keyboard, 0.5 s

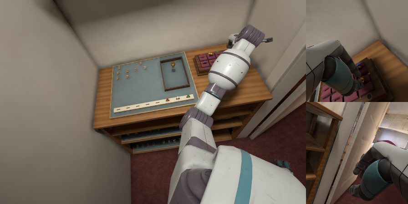R 462 980 150, 18 82 54, 57 -53 62, 30, tips 21 33 154, 30 83 155, 6 83 154. L 348 712 742, -3 100 9, 7 9 -99, 0, tips 21 -43 153, 24 -70 155, 9 -55 79. Base. Camera 1604, -15 83 53, 98 18 0

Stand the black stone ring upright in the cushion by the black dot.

L> s1 i1
